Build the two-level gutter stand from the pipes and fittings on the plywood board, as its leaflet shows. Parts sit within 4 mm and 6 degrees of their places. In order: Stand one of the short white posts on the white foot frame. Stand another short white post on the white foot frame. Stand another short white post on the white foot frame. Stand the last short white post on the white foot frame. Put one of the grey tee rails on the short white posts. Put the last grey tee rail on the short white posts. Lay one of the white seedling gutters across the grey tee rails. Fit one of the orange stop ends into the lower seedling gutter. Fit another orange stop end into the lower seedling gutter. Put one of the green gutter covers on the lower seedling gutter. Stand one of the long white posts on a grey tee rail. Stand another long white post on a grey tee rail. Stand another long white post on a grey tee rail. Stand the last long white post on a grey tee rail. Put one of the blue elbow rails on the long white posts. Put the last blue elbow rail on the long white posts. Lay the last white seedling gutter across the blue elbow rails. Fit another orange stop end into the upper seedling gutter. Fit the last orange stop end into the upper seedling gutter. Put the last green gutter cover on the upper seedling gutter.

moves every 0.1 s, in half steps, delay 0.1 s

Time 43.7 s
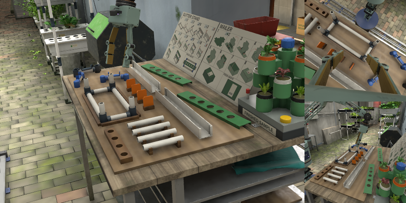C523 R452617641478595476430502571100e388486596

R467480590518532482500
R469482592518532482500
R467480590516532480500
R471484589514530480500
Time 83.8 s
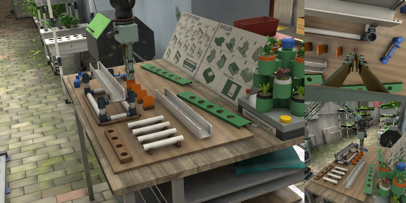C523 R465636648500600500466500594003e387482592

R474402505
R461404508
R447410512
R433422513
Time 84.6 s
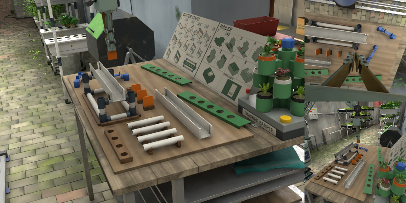C523 R443602651502600500466500594003e364458585

R419490516
R441512512
R463526508
R484530502
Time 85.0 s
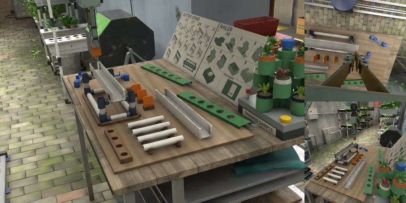C523 R427599654502600500466501594003e354451585

R496522500
R500510500
hold
R500500500
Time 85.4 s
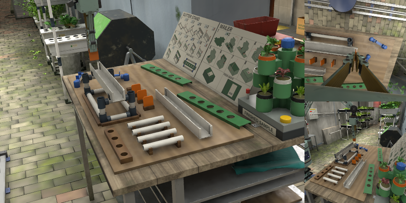C523 R424603655500600499466501594003e355453587

hold
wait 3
R500504500
R500508500
R500510500
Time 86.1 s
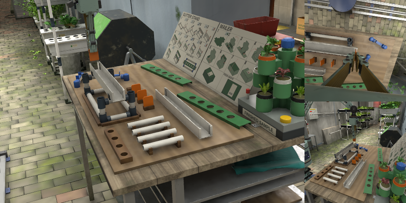C523 R424604655500600500466500594003e355453587

R500510500
R500512500
R500512500
R500510500
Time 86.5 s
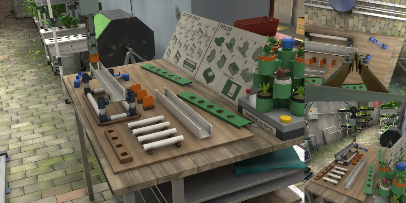C523 R425606655500600499466501594003e355454587

R500510500
R500512500
R500512500
R500510500
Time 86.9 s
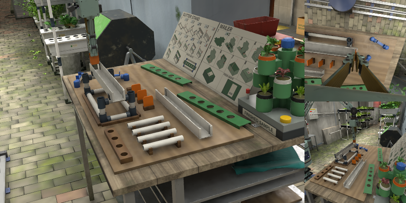C523 R425609655500600499466501594003e356455588

R500508500
R500510500
R500510500
R500510500
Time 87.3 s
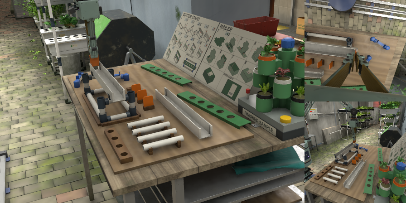C523 R424611655500600499466501594003e357455589

R500508500
R500510500
R500512500
R500510500
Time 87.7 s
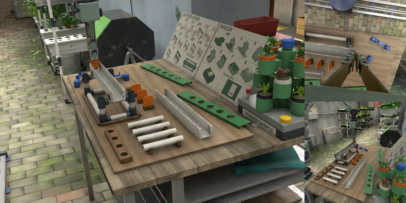C523 R424613655500600499466501594003e358456590

R500510500
R500510500
R500510500
hold
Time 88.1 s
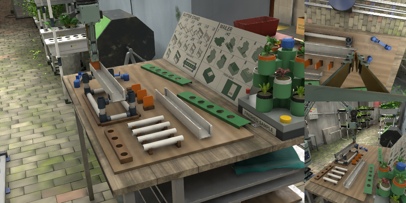C523 R425615655500600499466501594003e358457590

R500502500
hold
hold
R500500500500500500522
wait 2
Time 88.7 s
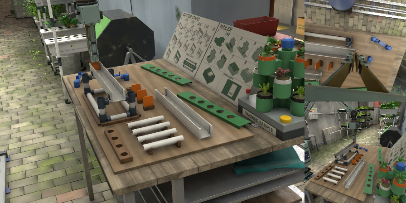C523 R425616655500600500466500594003e359457591

hold
hold
hold
R500494500
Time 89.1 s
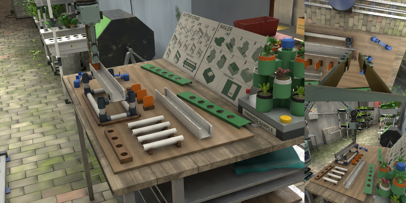C523 R425616655500600500466500594028e358457591

R500482500
R504470496
R511464489
R527470473
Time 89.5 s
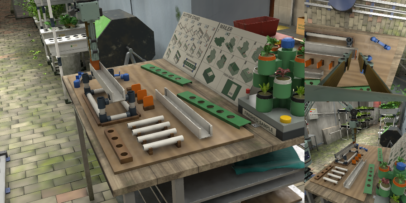C523 R425611654500600500466501594028e357456589

R547482449
R565498431
R574506422
R576512420500500500500
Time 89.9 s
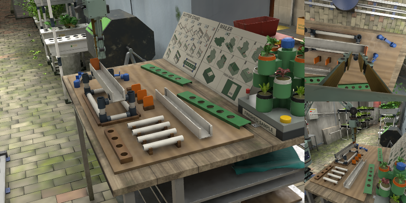C523 R436608643500600500466500594028e361455583

R576514418
R576516418
R576518420
R576522420
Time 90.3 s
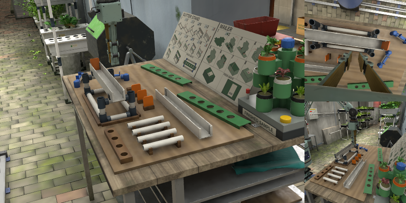C523 R452611626499600501466499594028e371457574

R576526420
R574528420
R574532422
R572538424
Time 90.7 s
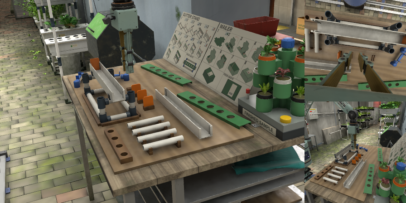C523 R468617609499600501466499594028e382462567

R571540426
R560544435
R545544453
R529540471
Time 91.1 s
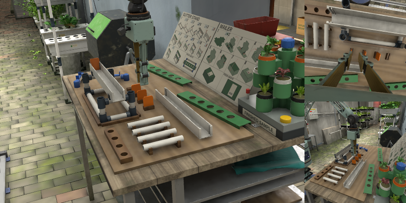C523 R482625594498600501466499594028e394470560

R515530486
R506518495
hold
hold
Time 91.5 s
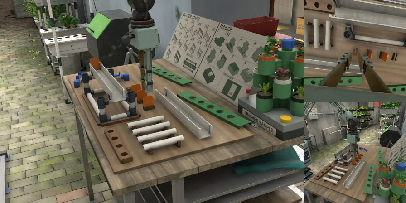C523 R485631591499600500466500594028e398474559

hold
hold
hold
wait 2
R500514500
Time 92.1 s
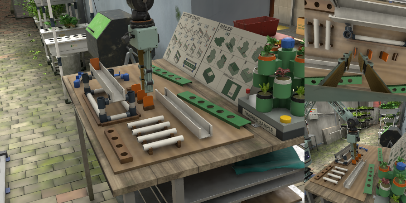C523 R485631591500600500466500594028e398474559

R500530500
R500542500
R500544500
R500534500
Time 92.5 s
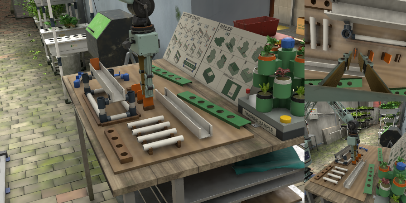C523 R485637591500600500466500594028e400477560

R500522500
R500510500
R500504500
hold
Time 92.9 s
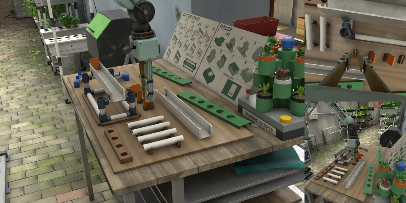C523 R485642591500600500466500594028e402479560

R500498500500500500472
hold
hold
hold
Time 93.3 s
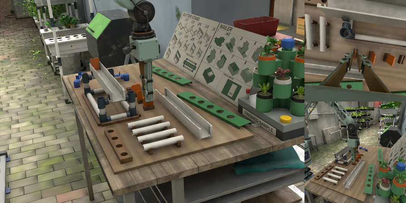C523 R485642591500600500466500594011e402479561

hold
hold
R500498500
R500488500
R500474498
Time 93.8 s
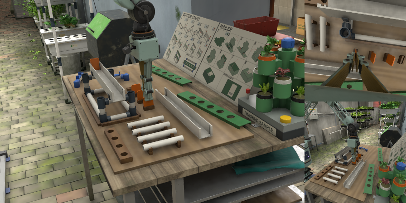C523 R485642591500600500466500594003e402479560

R498452498
R498432496
R491412489
R484404482
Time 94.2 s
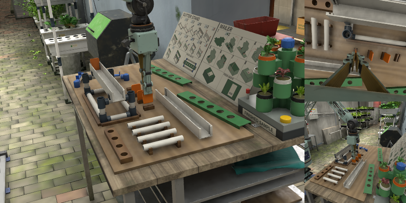C523 R485632591500600500466500594003e398474559

R473404471
R464410462
R454420448
R450430441
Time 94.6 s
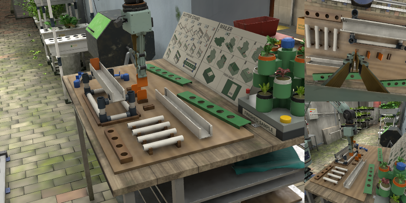C523 R480612585501600500466500594003e387461553

R443444434
R438456430
R439474432
R445490437
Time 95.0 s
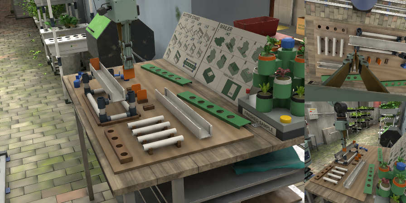C523 R468600571502600501466500594003e373448543

R459512454
R475526470
R491530487
R498522496
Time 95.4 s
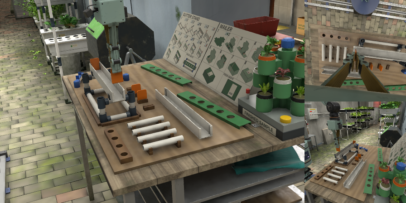C523 R459601561501600501466500594003e368444538

R498512500
hold
hold
hold
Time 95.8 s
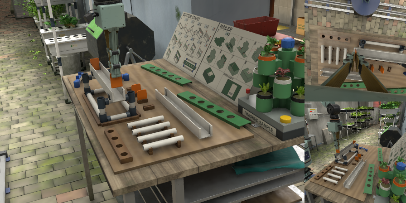C523 R459604561500600500466500594003e370445538

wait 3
R502502500
R502508500
R500512500
R500512500
